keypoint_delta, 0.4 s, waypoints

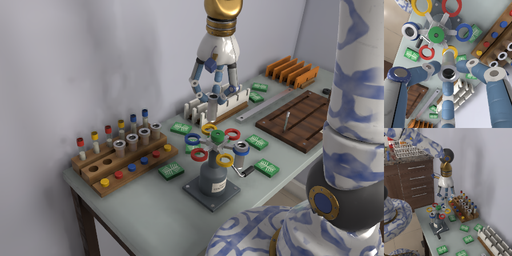R 69 393 679, 0 100 1, -72 -1 69, 26, tips 0 -20 146, 19 11 147, -18 10 146. Base. Camera 653, 3 58 81, 100 -5 0

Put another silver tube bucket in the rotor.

R553508499489499507512500488t500509496i488491494m509494496 B500500500
